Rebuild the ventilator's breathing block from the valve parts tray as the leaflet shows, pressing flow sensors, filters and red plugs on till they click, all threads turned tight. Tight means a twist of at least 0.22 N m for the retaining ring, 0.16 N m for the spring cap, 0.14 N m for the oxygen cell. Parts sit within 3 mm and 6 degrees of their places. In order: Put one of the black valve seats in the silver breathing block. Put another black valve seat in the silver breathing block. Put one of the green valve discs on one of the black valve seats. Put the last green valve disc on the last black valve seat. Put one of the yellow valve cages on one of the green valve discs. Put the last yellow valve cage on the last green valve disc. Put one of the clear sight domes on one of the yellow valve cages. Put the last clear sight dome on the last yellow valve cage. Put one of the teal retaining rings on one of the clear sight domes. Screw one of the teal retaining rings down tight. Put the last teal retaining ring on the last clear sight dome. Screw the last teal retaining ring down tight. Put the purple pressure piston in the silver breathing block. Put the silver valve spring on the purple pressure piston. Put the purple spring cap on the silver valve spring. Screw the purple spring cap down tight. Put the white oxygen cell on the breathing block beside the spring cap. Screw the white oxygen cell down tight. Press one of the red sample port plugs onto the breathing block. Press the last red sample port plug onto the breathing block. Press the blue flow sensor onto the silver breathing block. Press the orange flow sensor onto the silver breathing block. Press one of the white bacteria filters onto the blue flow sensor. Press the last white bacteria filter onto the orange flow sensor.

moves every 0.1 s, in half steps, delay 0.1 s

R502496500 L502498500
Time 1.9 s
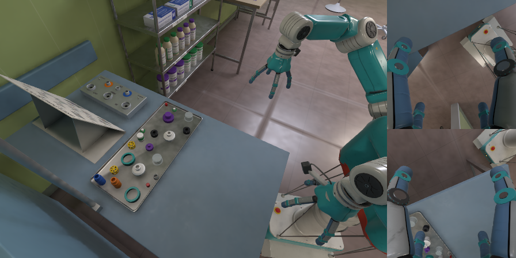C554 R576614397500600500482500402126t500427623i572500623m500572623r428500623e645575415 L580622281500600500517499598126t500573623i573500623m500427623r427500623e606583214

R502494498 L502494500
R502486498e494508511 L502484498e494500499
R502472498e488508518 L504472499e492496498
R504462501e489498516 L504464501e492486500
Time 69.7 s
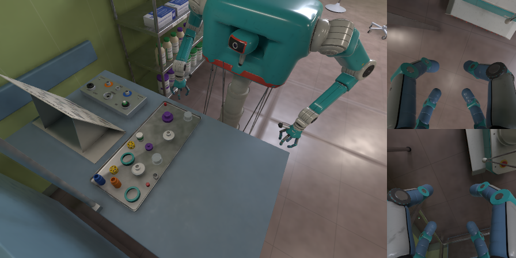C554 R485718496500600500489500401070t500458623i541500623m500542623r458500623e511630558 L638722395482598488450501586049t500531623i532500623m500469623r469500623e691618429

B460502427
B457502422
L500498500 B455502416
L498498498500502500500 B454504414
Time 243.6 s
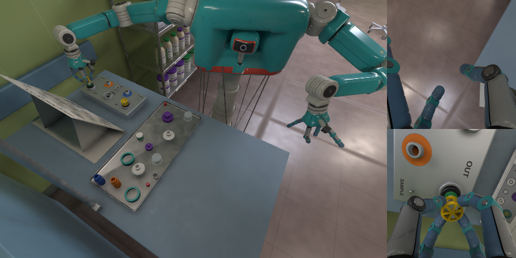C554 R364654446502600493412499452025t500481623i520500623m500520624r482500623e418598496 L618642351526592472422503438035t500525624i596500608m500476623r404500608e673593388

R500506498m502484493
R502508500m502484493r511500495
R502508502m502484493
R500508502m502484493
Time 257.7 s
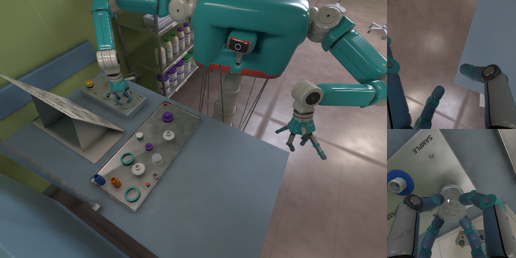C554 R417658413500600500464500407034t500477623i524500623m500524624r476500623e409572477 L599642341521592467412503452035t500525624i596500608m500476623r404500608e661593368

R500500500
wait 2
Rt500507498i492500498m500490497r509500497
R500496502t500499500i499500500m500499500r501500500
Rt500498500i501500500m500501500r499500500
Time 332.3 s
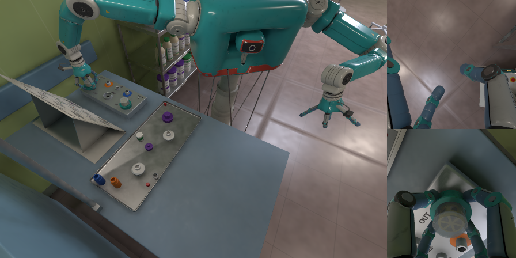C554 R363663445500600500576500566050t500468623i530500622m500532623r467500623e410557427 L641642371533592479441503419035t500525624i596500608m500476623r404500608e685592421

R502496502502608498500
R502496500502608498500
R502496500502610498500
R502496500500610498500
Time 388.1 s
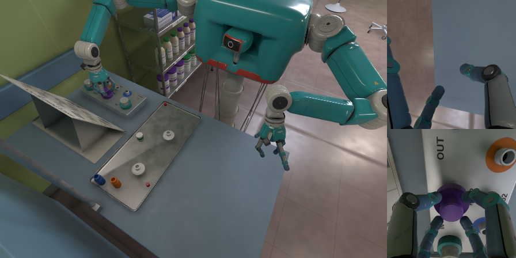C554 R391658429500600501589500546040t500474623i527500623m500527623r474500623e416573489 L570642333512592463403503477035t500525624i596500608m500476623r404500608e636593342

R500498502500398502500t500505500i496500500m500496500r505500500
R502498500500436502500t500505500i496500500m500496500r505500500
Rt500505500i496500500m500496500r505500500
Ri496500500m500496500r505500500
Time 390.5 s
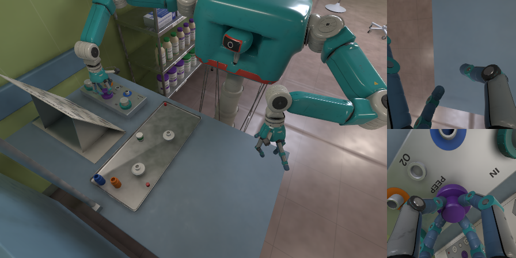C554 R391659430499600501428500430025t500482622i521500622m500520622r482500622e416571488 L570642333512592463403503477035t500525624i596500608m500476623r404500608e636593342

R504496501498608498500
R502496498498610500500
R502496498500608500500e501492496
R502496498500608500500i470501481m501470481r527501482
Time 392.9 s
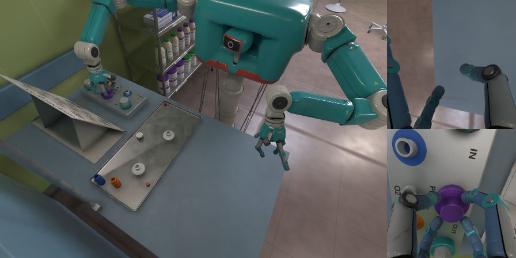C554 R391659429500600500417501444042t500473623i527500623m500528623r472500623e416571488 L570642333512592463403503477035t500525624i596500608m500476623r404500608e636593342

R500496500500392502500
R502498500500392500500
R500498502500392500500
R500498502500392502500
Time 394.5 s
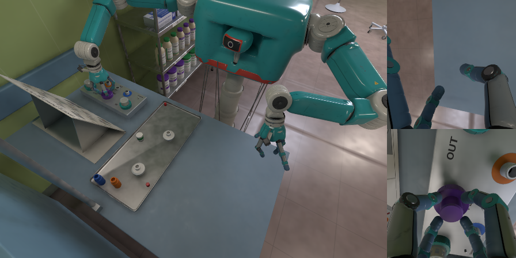C554 R391659429500600500577500563037t500475623i525500623m500526623r474500623e416573489 L570642333512592463403503477035t500525624i596500608m500476623r404500608e636593342

R500496500500436500500t500504500i495500500m500496500r504500500
Rt500504500i495500500m500496500r504500500
R502498502t500504500i495500500r504500500
Rt500499500i500500499m500496500r504500500
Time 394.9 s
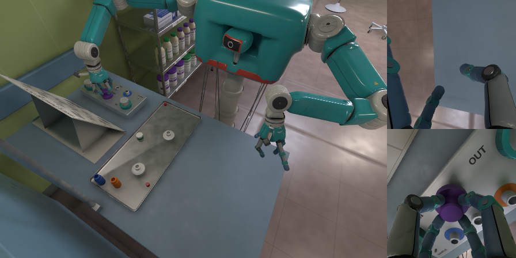C554 R391659429500600501557500582029t500479623i521500624m500522623r478500623e416573489 L570642333512592463403503477035t500525624i596500608m500476623r404500608e636593342

Rt500499500m500496501r502500501
Rt500502499i498500499m500500501r501500500
Rt500511496i485500495m500489495r512500495
R502500502t500517492i476500489m500479488r522500488
Rt500517492i476500487m500478487r523500487
hold
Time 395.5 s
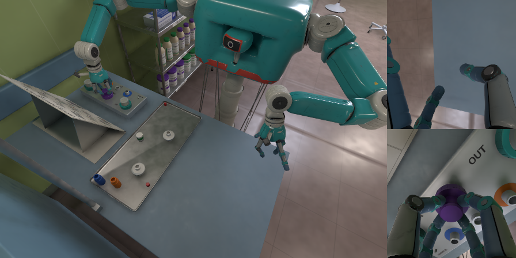C554 R391659429500600500557500582026t500480623i520500623m500519622r481500623e416573489 L570642333512592463403503477035t500525624i596500608m500476623r404500608e636593342

Rt500518491i474500485m500477486r525500486
Rt500520489i471500483m500474484r527500483
R502498502500524500500t500522487i469500480m500472482r529500481
R502498502500566500500
R502498502500596500500t500521488
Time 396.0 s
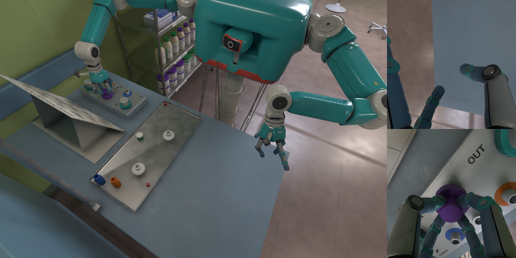C554 R391659429500600500567500574025t500480622i519500622m500519622r481500622e416573489 L570642333512592463403503477035t500525624i596500608m500476623r404500608e636593342

R502498502500606498500e501494496 Le500500500
R502496502500610498500
R502496502500610498500
R502498502500608500500
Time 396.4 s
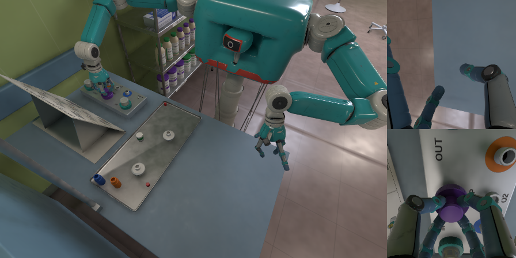C554 R391659429500600500600500505025t500480622i519500622m500519622r481500622e416573489 L570642333512592463403503477035t500525624i596500608m500476623r404500608e636593342

R504498503500608500500
R504496503500606498500
R502496502500608498500e501494496
R502498502500608498500
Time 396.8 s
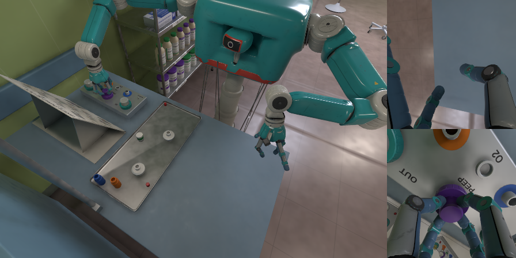C554 R391659429500600500573500431025t500481622i519500622m500519622r481500622e416572489 L570642333512592463403503477035t500525624i596500608m500476623r404500608e636592342

R504498503500610498500
R504496503500608500500
R504496503500608500500
R504496503500608498500e500496498
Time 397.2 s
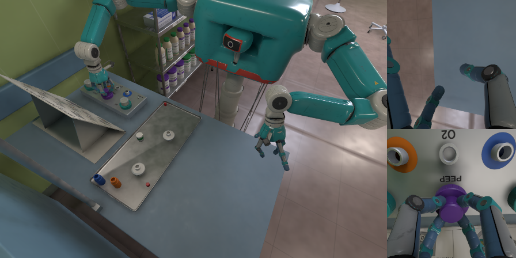C554 R391659429499600501500501400025t500481622i519500622m500519622r481500622e416572489 L570642333512592463403503477035t500525624i596500608m500476623r404500608e636592342

R504496503500608498500
R504498503500608500500
R504496503500608500500
R504496503498608498500i469501480m499472482r529501482e500496498
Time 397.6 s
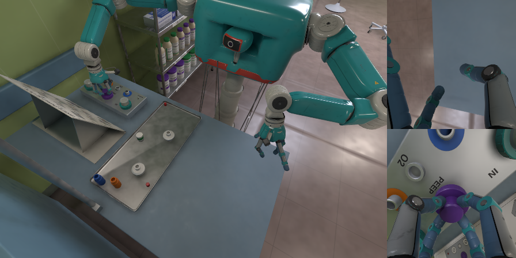C554 R391659429499600501428500430025t500481622i519500622m500519622r481500622e416572488 L570642333512592463403503477035t500525624i596500608m500476623r404500608e636592342

R504498503500608498500i469501480m499472482r529501482
R504496503500610500500i469501480m499472483r528501482
R504496503500608500500i469501479m499472482r528501482
R504496503500608500500i469501479m499472482r528501482
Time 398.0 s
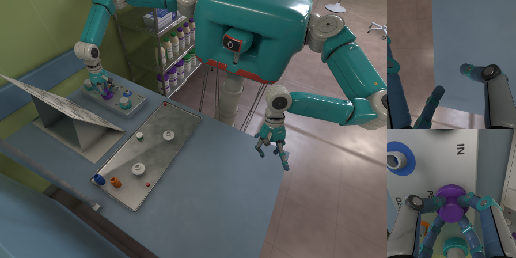C554 R391659429500600501400500504025t500481622i519500622m500519622r481500622e416572488 L570642333512592463403503477035t500525624i596500608m500476623r404500608e636593342

R504496503500610498500i469501479m499472482r528501482e500496498
R504496503500610498500i469501479m499472482r528501482
R504496503500608500500i469501479m499473482r528501482
R504496503500606500500t500511495i483501492m499485493r515501493
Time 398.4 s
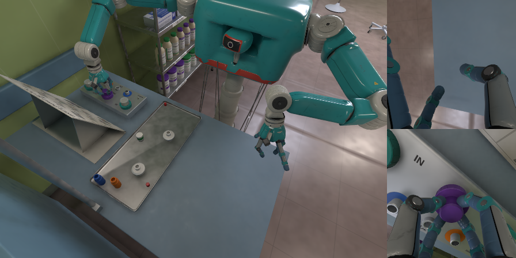C554 R391659429500600501434500575025t500481622i519500622m500519622r481500622e416571488 L570642333512592463403503477035t500525624i596500608m500476623r404500608e636593342

R504496503500608500500t500501500i499500500m500499500r501500500e500494498
R504496503500586500500t500499500i501500500m500501500r499500500
R502498502500546500500t500498500i502500500m500503500r497500500
R502498502500490500500t500497499i502500499m500503499r496500499
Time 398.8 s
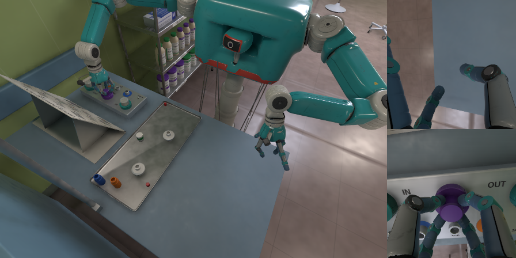C554 R391659429500600500495500600029t500478623i522500623m500521623r480500623e416570488 L570642333512592463403503477035t500525624i596500608m500476623r404500608e636593342

R502498502500436500500t500495500i504500500m500505500r494500500
R500496500500404500500t500495500i505500500m500505501
R500496500500392500500i505500500m500504501r496500501
R500498500500392500500i502500500e500500498
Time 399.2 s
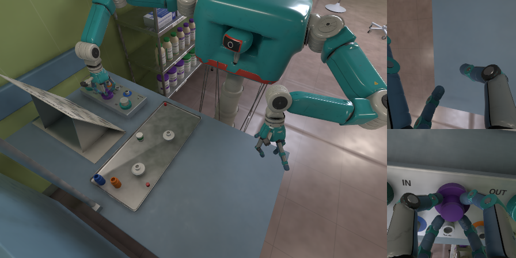C554 R391659429500600501448499585039t500473623i526500623m500525623r475500622e416571488 L570642333512592463403503477035t500525624i596500608m500476623r404500608e636593342

R500498500498392502500
R500496500498392502500m500501500
R501496504500392500500
R502496502500392500500
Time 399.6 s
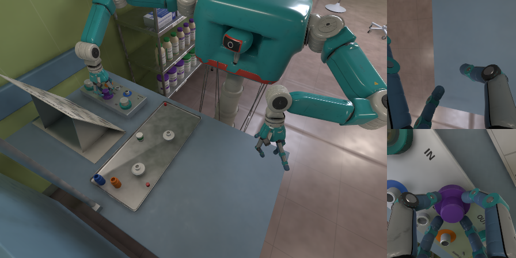C554 R391659429500600500402500522041t500472623i528500623m500527623r473500623e416572488 L570642333512592463403503477035t500525624i596500608m500476623r404500608e636593342

R500498500500392500500e500500498
R500498500500392502500
R500496500500390502500
R502498502500392500500
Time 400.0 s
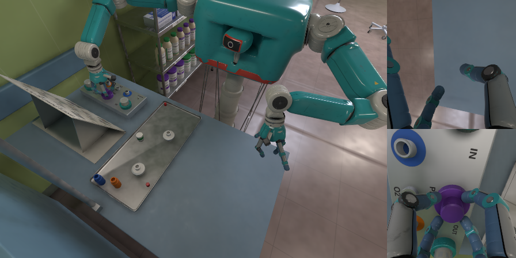C554 R391659429500600500417500444041t500472623i528500623m500527623r473500623e416572488 L570642333512592463403503477035t500525624i596500608m500476623r404500608e636593342

R502498502500392500500e500498498
R500498500500392500500
R500496500498390502500
R502498502500390500500
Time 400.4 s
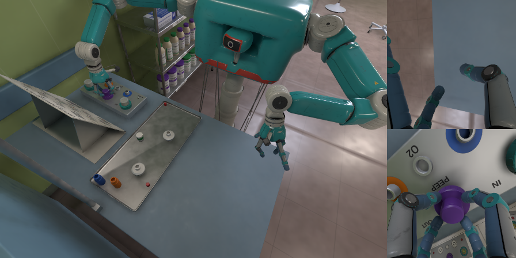C554 R391659429500600501483501402041t500472623i528500623m500527623r473500623e416572488 L570642333512592463403503477035t500525624i596500608m500476623r404500608e636593342

R502496502500392500500
R500498500500392502500
R500498500500392502500e500498500 Le500502500
R502498502500392500500
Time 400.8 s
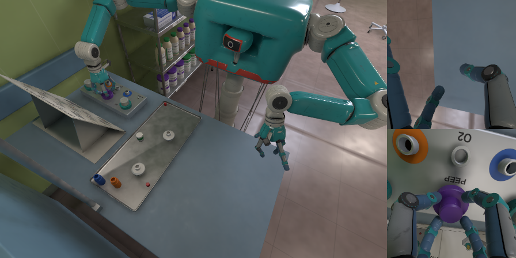C554 R391659429500600500559501420041t500472623i528500623m500527623r473500623e416573489 L570642333512592463403503477035t500525624i596500608m500476623r404500608e636593342

R502496502500392500500
R500498502500392502500
R500498500500390502500
R502496500500390500500e500500498
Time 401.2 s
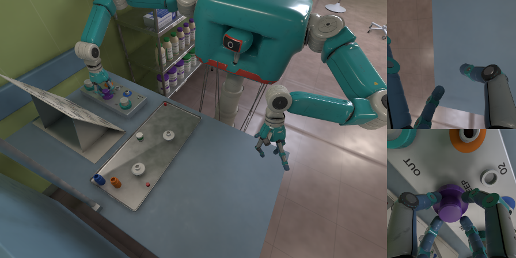C554 R391660430500600501599501487041t500472623i528500623m500527623r473500623e416573489 L570642333512592463403503477035t500525624i596500608m500476623r404500608e636593342

R502496500500392500500
R500498502498392500500t500504500i495500500m500495500r505500500
R500498502498392500500
R502498502500416502500t500504500i495500500m500495500r505500500
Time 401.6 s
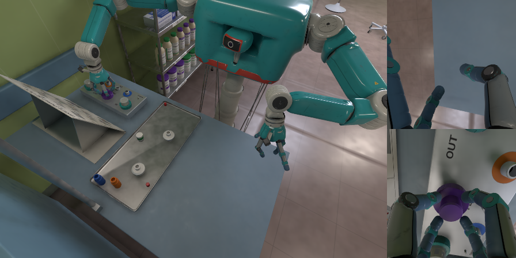C554 R391659429500600501578499563038t500474623i526500623m500525623r475500623e416574489 L570642333512592463403503477035t500525624i596500608m500476623r404500608e636593342

R502498500500458502500t500504500i495500500m500495500r505500500e500494498 Le500502500
Rt500504500i495500500m500495500r505500500
Rt500499500i495500500m500495500r505500500
Ri500500499m500495500r501500500
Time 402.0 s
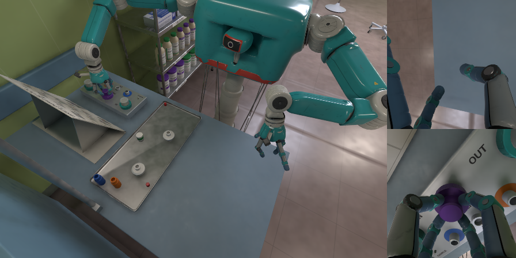C554 R391659429500600500557500582029t500478623i522500624m500520623r480500624e416573489 L570642333512592463403503477035t500525624i596500608m500476623r404500608e636593342

R502496502500524500500t500506498i492500497m500493497r508500497
R500498500500568500500t500515494i479500490m500481490r520500490
R500498500500598498500t500522489i469500482m500472481r530500481
R500496500500608498500t500522488i469500480m500470479r531500479
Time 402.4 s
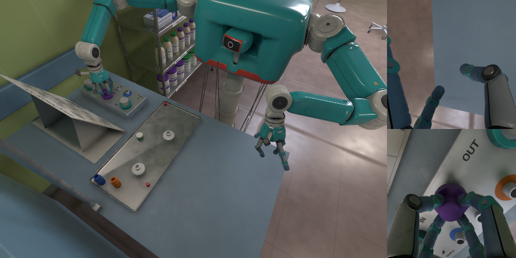C554 R391660429500600501580500560026t500479623i520500623m500518623r481500623e416573489 L570642333512592463403503477035t500525624i596500608m500476623r404500608e636593342

R500496502500608500500
R500496502500610500500m500471480e500494498
R500496502500610500500
R499496504500610500500
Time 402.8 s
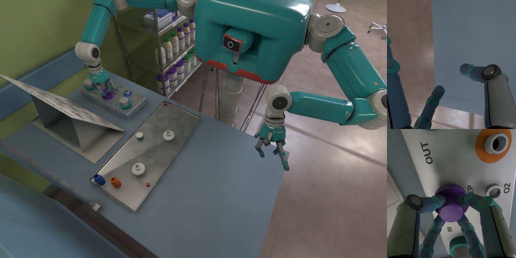C554 R391660429500600500599500484025t500479622i519500623m500517623r481500623e416573489 L570642333512592463403503477035t500525624i596500608m500476623r404500608e636592342

R501496504500610498500
R501496504500610498500
R501496504500608498500e500494498 Le500500498
R501496506500610498500
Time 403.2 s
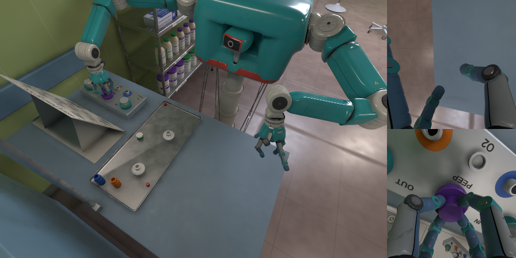C554 R391660429500600500556500417025t500479622i519500623m500518623r481500623e416573488 L570642333512592463403503477035t500525624i596500608m500476623r404500608e636592342

R503496507502608498500
R503496507502610498500
R503496505500610498500
R505496505500610498500
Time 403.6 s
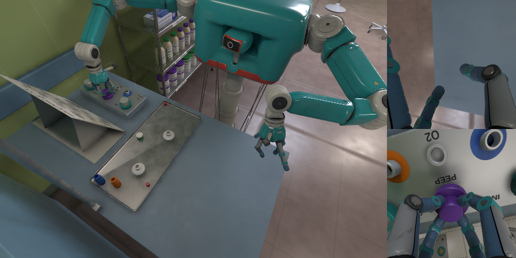C554 R391660429500600500479500402025t500479622i519500623m500518623r481500623e416573488 L570642333512592463403503477035t500525624i596500608m500476623r404500608e636592342

R505496505500610498500e500494498
R505496505500608498500
R505496505500608498500
R505496503500608498500
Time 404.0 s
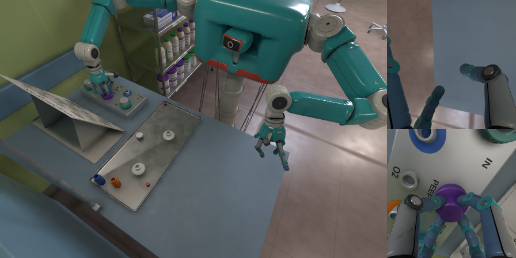C554 R390660429500600500414500448025t500479622i520500623m500518623r481500623e415572488 L570642333512592463403503477035t500525624i596500608m500476623r404500608e636592342

R505496503500594498500i470501481m499471481r530501480
R505496503500566500500i470501481m499471481r530501480
R505494503500546500500i470502481m499471481r530502480
R506494501500538498500i470502481m499471481r530502480e501492496
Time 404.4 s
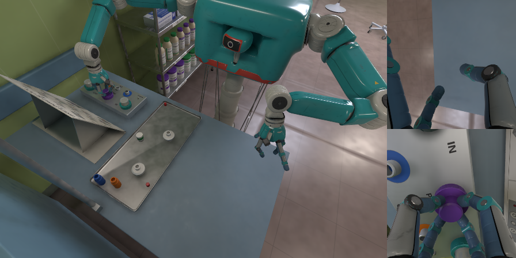C554 R390660429499600500400499506025t500479622i520500623m500518623r481500623e416572488 L570642333512592463403503477035t500525624i596500608m500476623r404500608e636592342

R506496501500538498500i469502480m499471480r530502480
R506496501500540500500i470502480m499471481r530502480
R506494501500534500500i470502480m499471481r530502480
R506494501500522500500i470502480m499471481r530502480
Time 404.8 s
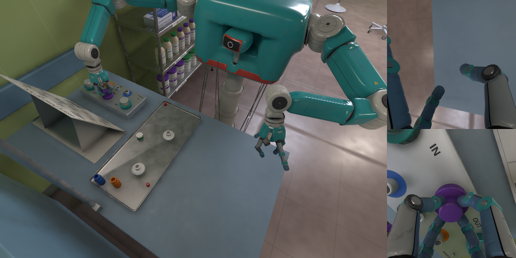C554 R390660429499600501406499534025t500479622i520500623m500518623r481500623e415571488 L570642333512592463403503477035t500525624i596500608m500476623r404500608e636592342

R506496501500516500500i469502480m499471481r530502480
R502496500500494500500i469502480m499471481r530502480
Ri469502480m499471481r530502480
Ri470502480m499471481r530502480
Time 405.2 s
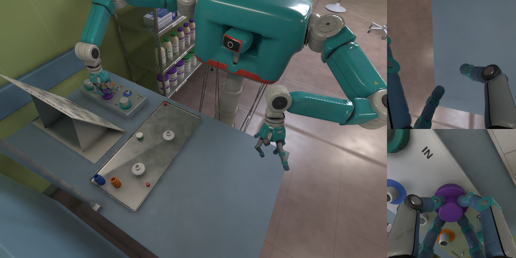C554 R390660429499600501407499537025t500479622i520500623m500518623r481500623e415571487 L570642333512592463403503477035t500525624i596500608m500476623r404500608e636592342

Ri470502480m499471481r530502480
Ri470502480m499471481r530502480
Rt500511495i483501492m499484492r517501492
R502494502t500499500i499500500m500499500r501500500
Rt500498500i501500500m500501500r499500500
Rt500498500i502500500m500502500r498500500
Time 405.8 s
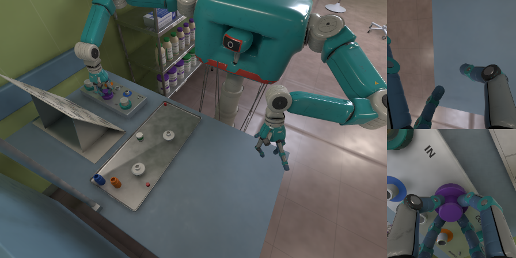C554 R390660429499600501407499536029t500477623i522500624m500519623r480500624e416571488 L570642333512592463403503477035t500525624i596500608m500476623r404500608e636592342

Rt500497499i503500499m500503499r497500499
Rt500495500i506500499m500508499r492500499
Rm500508500r493500500
Ri504500500
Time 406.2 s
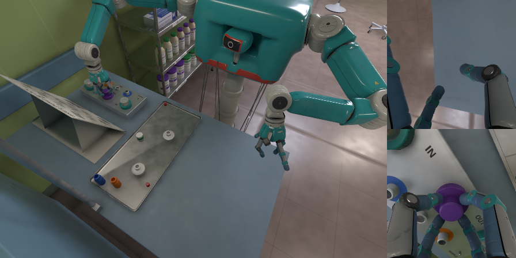C554 R390659429499600501407499536039t500473622i526500623m500525623r474500623e416571488 L570642333512592463403503477035t500525624i596500608m500476623r404500608e636592342

hold
R500496500m500501500
hold
hold
hold
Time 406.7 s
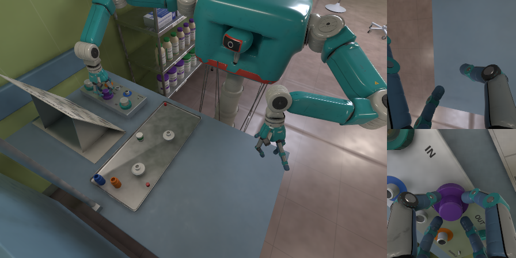C554 R390659429499600501407499536043t500472623i528500623m500528623r472500623e416571487 L570642333512592463403503477035t500525624i596500608m500476623r404500608e636592342

R502470500
R507444495500498500500
R526444471500486500500
R549458443500474500500
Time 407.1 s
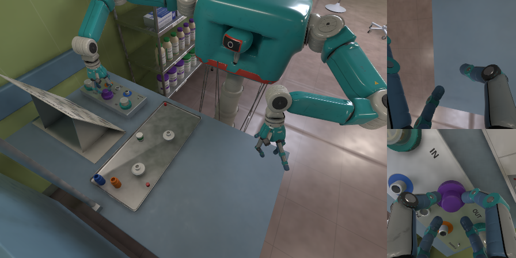C554 R393651427499600501405499532043t500472623i528500623m500528623r472500623e416568488 L570642333512592463403503477035t500525624i596500608m500476623r404500608e636592342

R562476427500468500500
R567488422500466500500
R567496424500466500500e501510437
R567498424498466500500
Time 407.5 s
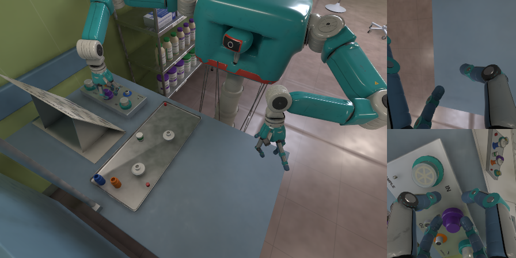C554 R406648410499600501400499508043t500472623i528500623m500528623r472500623e415570477 L570642333512592463403503477035t500525624i596500608m500476623r404500608e636592342

R567500422498466500500
R568500420500466500500
R568498420500466500500
R569498422500466500500
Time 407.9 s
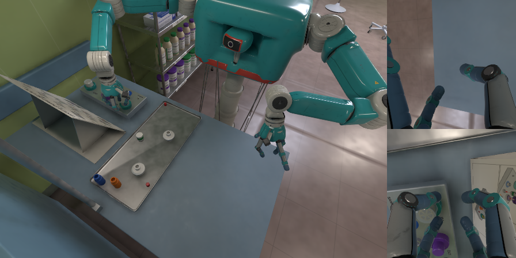C554 R421649392500600500402500482043t500472623i528500623m500528623r472500623e418574461 L570642333512592463403503477035t500525624i596500608m500476623r404500608e636592342

R569500424498468500500e526512424
R567502424498468500500e531510421
R564508425500468500500
R561518431500468500500
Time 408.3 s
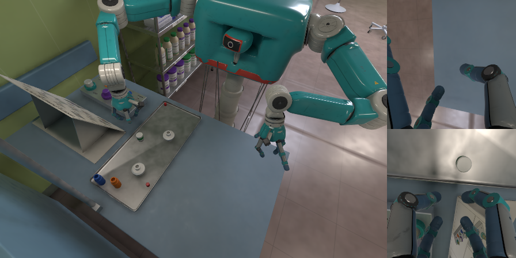C554 R435651376500600501409500459043t500472623i528500623m500528623r472500623e425577444 L570643333512592463403503477035t500525624i596500608m500476623r404500608e636593342

R541526451498478500500
R521536480498490500500
R505524495
hold
